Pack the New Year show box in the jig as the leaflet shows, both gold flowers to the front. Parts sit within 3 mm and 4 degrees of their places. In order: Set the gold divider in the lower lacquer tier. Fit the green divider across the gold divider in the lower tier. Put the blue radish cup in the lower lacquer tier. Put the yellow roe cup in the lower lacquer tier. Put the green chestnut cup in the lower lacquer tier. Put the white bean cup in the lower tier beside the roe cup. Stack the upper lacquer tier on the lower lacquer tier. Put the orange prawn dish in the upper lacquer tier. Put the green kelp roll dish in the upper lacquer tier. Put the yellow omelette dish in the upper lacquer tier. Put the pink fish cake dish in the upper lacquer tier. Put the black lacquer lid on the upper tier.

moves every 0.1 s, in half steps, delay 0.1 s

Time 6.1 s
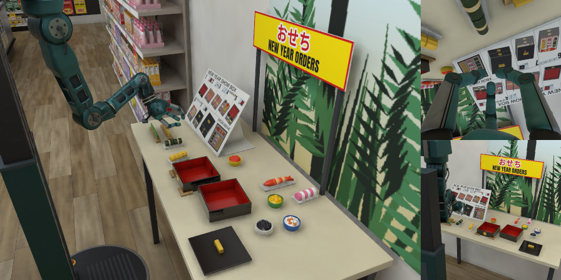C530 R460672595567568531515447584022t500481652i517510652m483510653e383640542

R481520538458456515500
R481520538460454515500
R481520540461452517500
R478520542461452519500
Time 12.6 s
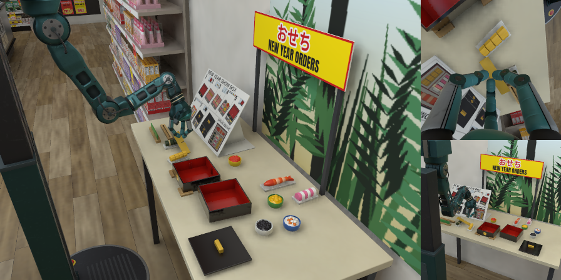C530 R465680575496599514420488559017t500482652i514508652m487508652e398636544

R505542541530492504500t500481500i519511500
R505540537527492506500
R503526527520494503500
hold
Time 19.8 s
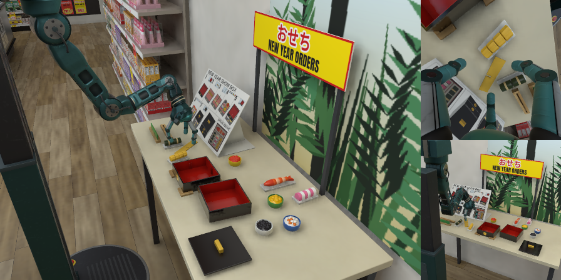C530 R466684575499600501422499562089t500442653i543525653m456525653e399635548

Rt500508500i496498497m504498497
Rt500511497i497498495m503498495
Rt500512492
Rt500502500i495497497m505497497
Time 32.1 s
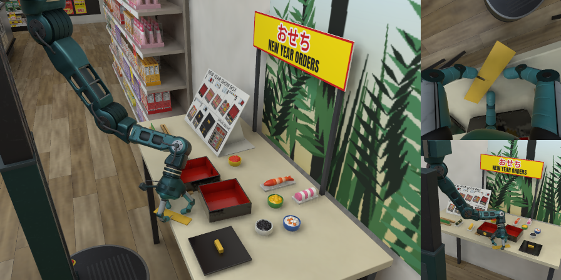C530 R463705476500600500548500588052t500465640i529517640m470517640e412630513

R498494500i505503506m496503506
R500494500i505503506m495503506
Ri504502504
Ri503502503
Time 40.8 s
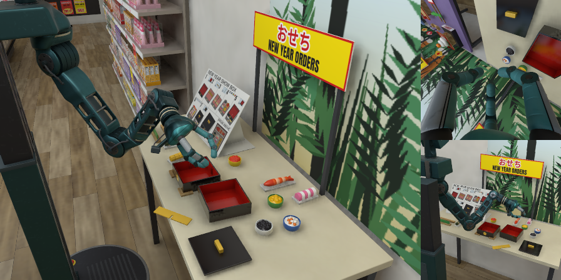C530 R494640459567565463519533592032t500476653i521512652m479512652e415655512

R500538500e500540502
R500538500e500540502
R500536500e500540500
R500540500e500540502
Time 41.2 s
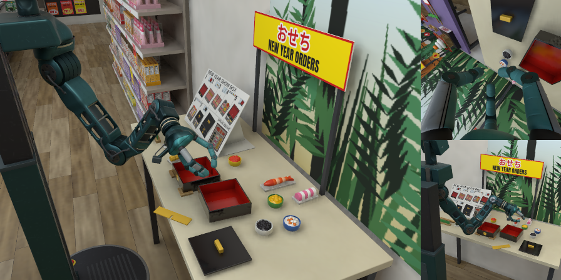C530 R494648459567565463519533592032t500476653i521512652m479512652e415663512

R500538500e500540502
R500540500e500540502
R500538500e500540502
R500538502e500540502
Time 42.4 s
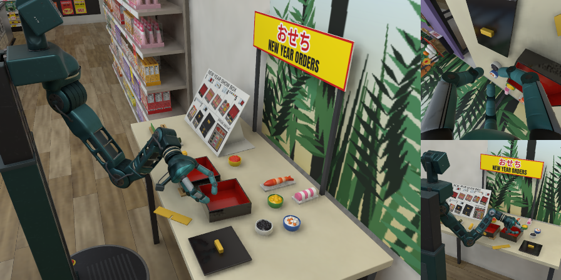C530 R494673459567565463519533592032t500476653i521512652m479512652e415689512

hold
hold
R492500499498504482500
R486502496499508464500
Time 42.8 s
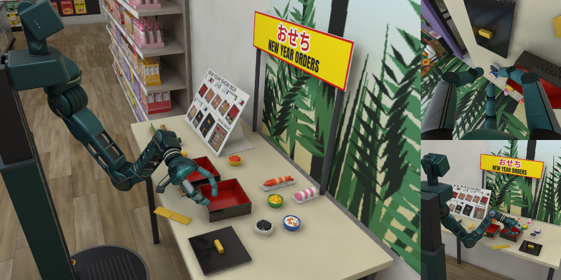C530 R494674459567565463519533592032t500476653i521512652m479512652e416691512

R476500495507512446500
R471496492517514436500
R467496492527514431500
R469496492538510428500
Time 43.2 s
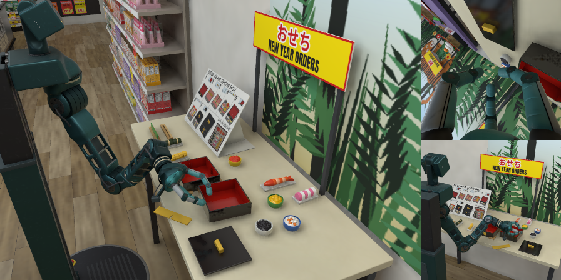C530 R490673457583539459537518591032t500476653i521512652m479512652e403698515

R467498494549506432500
R466498496557502435500
R468500500562498442500
R469502502566492446500
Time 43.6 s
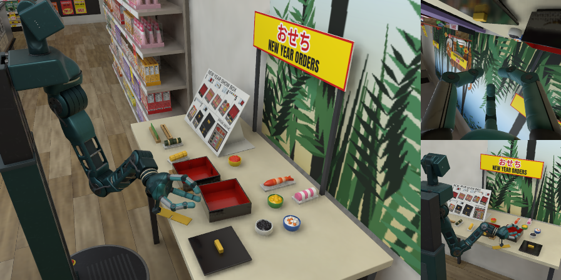C530 R483672456592508463538466586032t500476653i521512652m479512652e391702518

R471504502569488451500
R473508503572484457500
R475512505574482461500
R479516505575478466500
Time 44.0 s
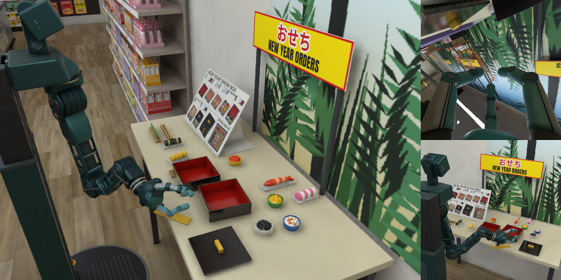C530 R477672457595491469510418556032t500476653i521512652m479512652e384704518

R481518506577476470500
R483518506578474474500
R485518506578474478500
R485520506579472480500
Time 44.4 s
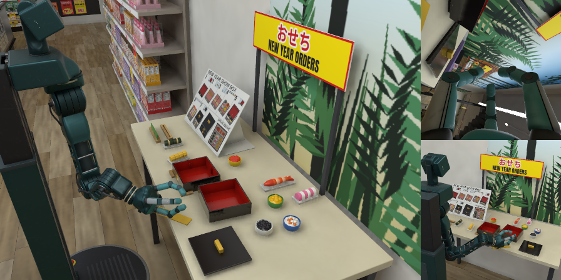C530 R472676458596484477484401502032t500476653i521512652m479512652e381704516

R485520506581472484500
R485518504580472488500
R485518504580472492500
R483516504581472497500
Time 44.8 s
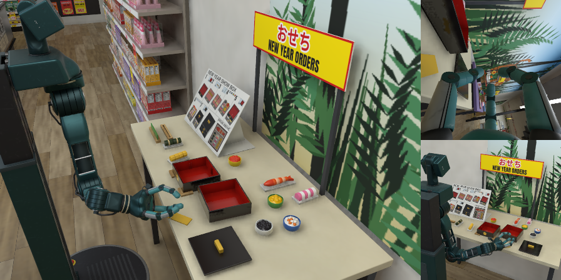C530 R469680459598484487479421442032t500476653i521512652m479512652e381703510

R483516504581472501500
R485516504580472503500
R487518504580474507500
R487518504581474511500
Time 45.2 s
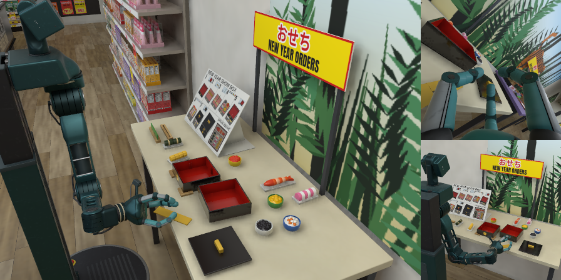C530 R465684460599489499495470405032t500476653i521512652m479512652e382701503

R486518502581474515500
R486518502579476516500
R486516502578476520500
R485518504577476524500
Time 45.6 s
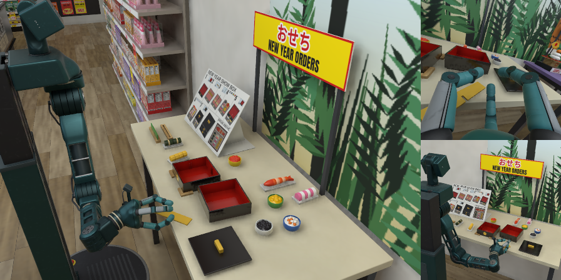C530 R462689461599497515515537408032t500476653i521512652m479512652e383698497

R488518502577476528500
R488518502576476532500
R486518502574476534500
R486518502574478538500
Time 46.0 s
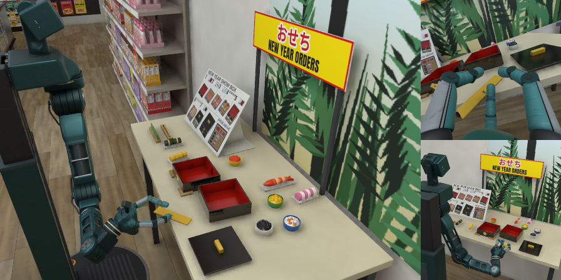C530 R459692462595504532516579441032t500476653i521512652m479512652e384697495

R487518504571478542500
R487518504571476544500
R486520502569474545500
R486520502566472547500
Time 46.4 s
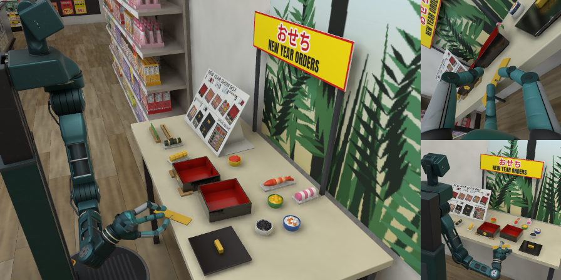C530 R456696463585509551494599492032t500476653i521512652m479512652e384697493

R488518502564472551500
R487520504560470552500
R487520504556470550500
R488518502550470547500
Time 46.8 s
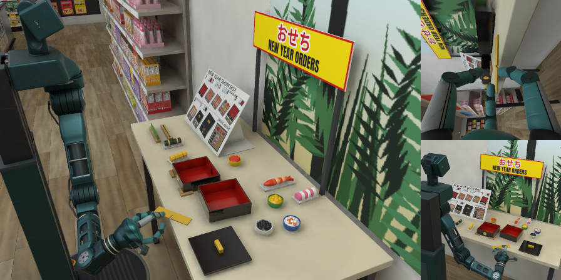C530 R452701464568508573456584532032t500476653i521512652m479512652e385694488

R492514501541470542500
R494510501530474532500
R496506501516486518500
R498502502505496507500
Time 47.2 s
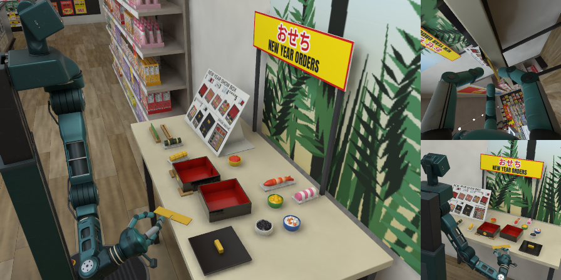C530 R450704465549501587426553541032t500476653i521512652m479512652e388688480

hold
hold
R507500509
R512500520
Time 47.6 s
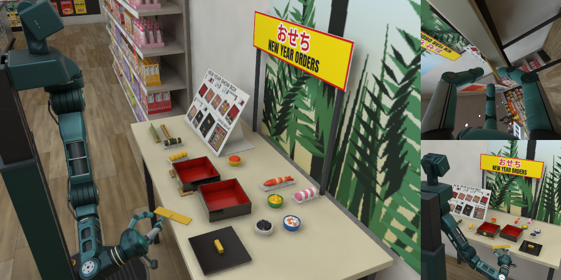C530 R450704465547500588424550541032t500476653i521512652m479512652e388688479

R513500524
R512498520
R510498517
R510500517
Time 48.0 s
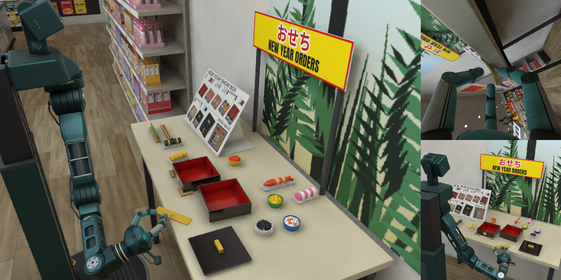C530 R452704469547500588424550541032t500476653i521512652m479512652e388691484

R510500517
R508500517
R505500511
R501500504
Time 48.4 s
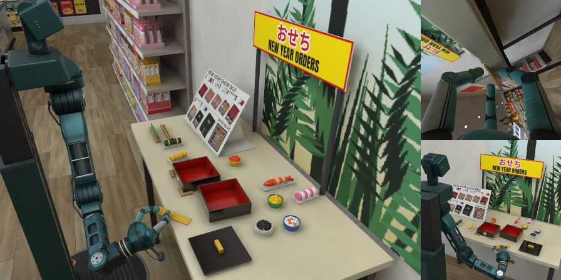C530 R454704473547500588424550541032t500476653i521512652m479512652e388693488

hold
hold
Rt500505500i496498500m504498500
hold
Rt500505500i496498500m504498500
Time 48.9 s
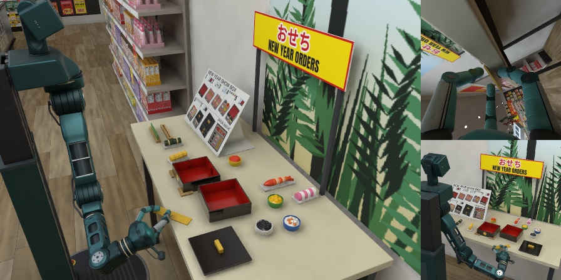C530 R454704474548500588424550541029t500478653i520511652m480511652e388693488

Rt500505500i496498500m504498500
Rt500505500i496498500m504498500
Rt500505500i496498500m504498500
Rt500505500i496498500m504498500
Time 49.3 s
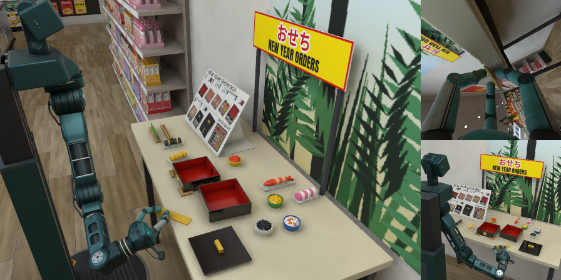C530 R454704474548500588424550541019t500483653i516509652m484509652e388693488

Rt500505500i496498500m504498500
Rt500505500i496498500m504498500
Rt500505500i496497500m504497500
Rt500506500i499500500m504497500
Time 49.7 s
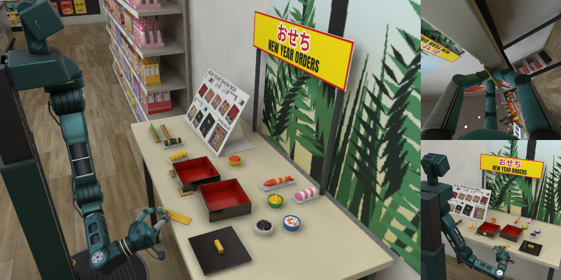C530 R454704474548500588424550541009t500489653i512507653m488507653e388693488

Rt500500499m505497500
Rt500499499m505497500
Rt500503499i497498499m501499499
Rt500510496i489494494m508495494
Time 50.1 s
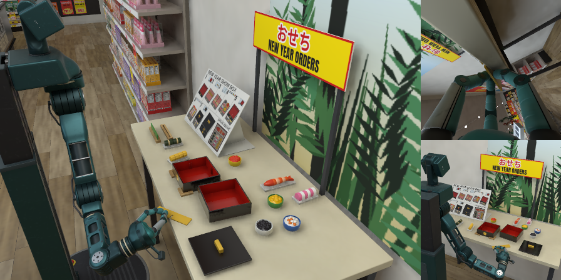C530 R454704474548500588424550541005t500490653i513507653m493504653e388693488

Rt500516493i482490489m515491489
Rt500518489i478487485m520489485
Rt500512493i484491491m513492491
R500496500
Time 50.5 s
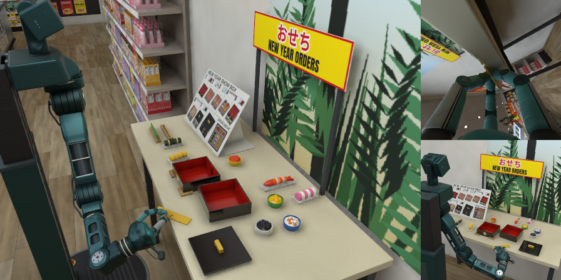C530 R454704474548500588424550541001t500494652i511506652m494504652e388693488

R500492500
R500484500
R500474500
R500468500
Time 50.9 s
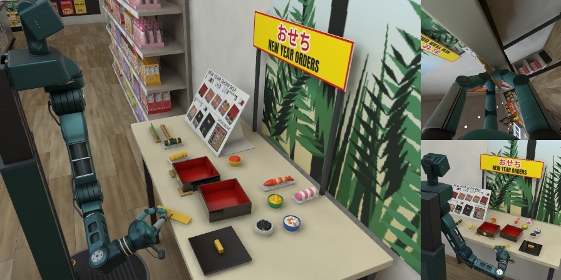C530 R454702474548500588424550541001t500494652i511506653m494504652e388693489

R500466500
R500468502
R500472502
R500480500
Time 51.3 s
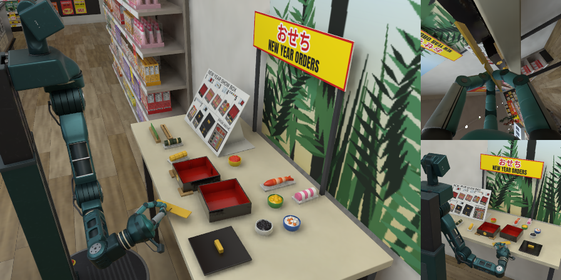C530 R454695474548500588424550541001t500494652i511506653m494504652e387694490

hold
R500498500
hold
hold
R506494487487500504500
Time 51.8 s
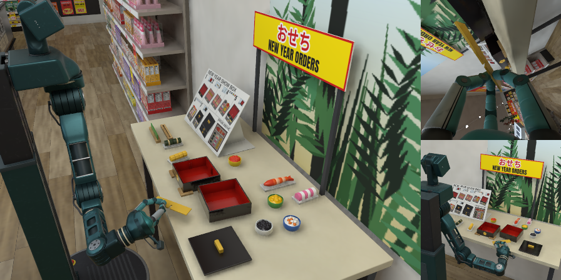C530 R454692474548500588424550541001t500494652i511506653m494504652e387695491

R511488475474500511500
R517484466462498515500t500513493i484491490m514492491
R517482464453498520500t500512494i485491491m513493492
R519480466446498523500
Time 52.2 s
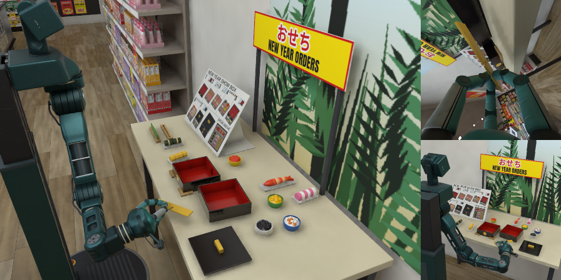C530 R456691469546518587420551532001t500494652i511506653m494504652e389691485

R518482468445498523500
R522484473445496523500
R527488479442496525500
R532492490442496527500
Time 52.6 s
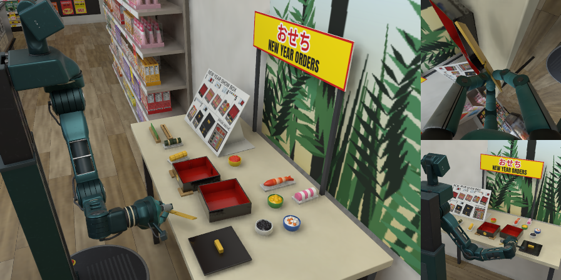C530 R461688461536563569410544507001t500494653i511506653m494504652e398683477

R534496499444496527500
R537500509444494525500
R540504517446494527500
R542506522448494527500
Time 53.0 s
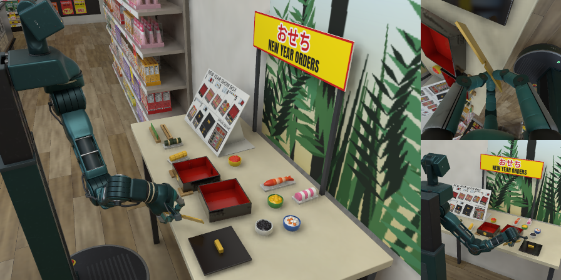C530 R468689461519591536404525489001t500494653i511506653m494504652e410679481

R541506524450494526500t500513493i484491490m514492491
R540508521457494523500t500512494i485491491m513493492
R534506519465496518500
R519504511481498510500
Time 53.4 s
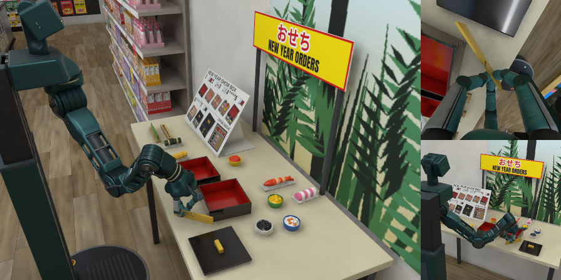C530 R477690464501600503402502480001t500494653i511506653m494504652e421677490

Rt500512493
hold
hold
R500500500500500500500
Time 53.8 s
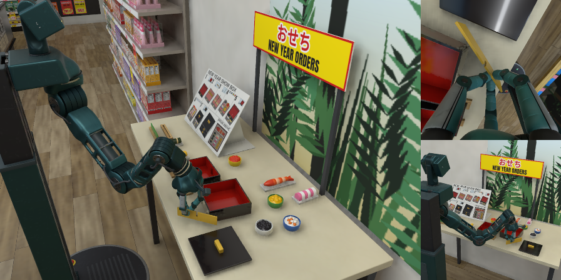C530 R478691465498600498402498479001t500494653i511506653m494504652e422677491

R502494502
R500484502e500484500
R500470500e498470502
R500460500e498460500
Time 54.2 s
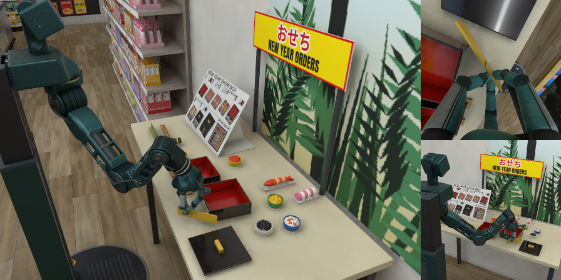C530 R478689465498600498402498479001t500494652i511506653m494504652e422676491

R500454500e502456498
R500446500e504452497
R500452500e502454498
R500458500e500458500
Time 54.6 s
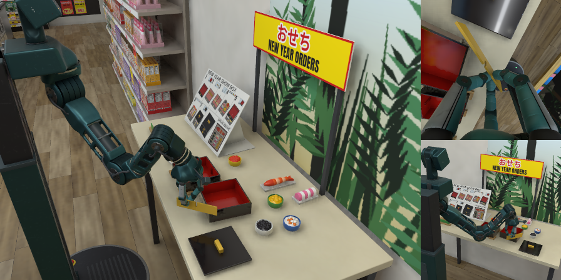C530 R478679465498600498402498479001t500494652i511506653m494504652e423666491

R500460500e500460500
R500460500e500462500
R500460500e500462500
R500462500e500462500
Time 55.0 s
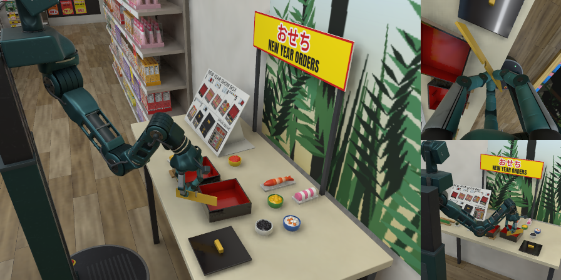C530 R478670465498600498402498479001t500494652i511506653m494504652e423657491

R500464500e498462502
R500460500e500460502
R500458502e500458500
R500458502e500460500
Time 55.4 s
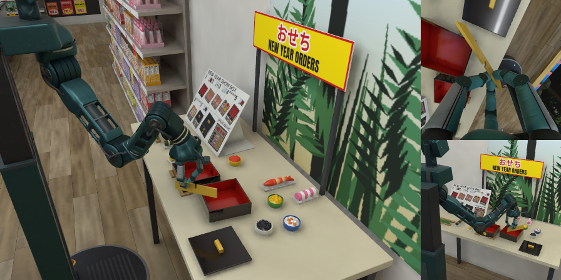C530 R478662465498600498402498479001t500494652i511506653m494504652e423649491

R500460500e500460500
R500460500e500460500
R500460500e498460500
R498462500e498462502
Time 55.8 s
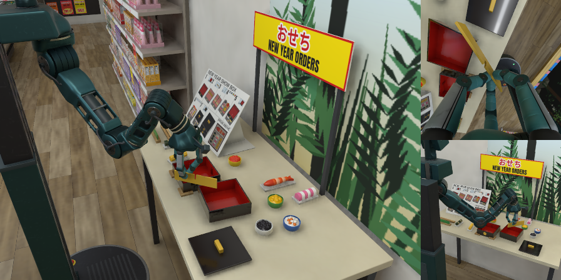C530 R478653465498600498402498479001t500494652i511506653m494504652e423640491

R498470500e496464503
R500480500e496474503
hold
hold
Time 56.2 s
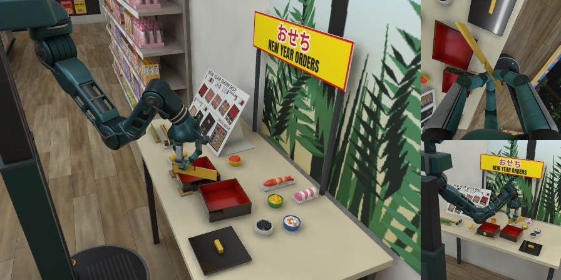C530 R478646465498600498402498479001t500494652i511506653m494504652e422633491

hold
hold
hold
hold
B500500504
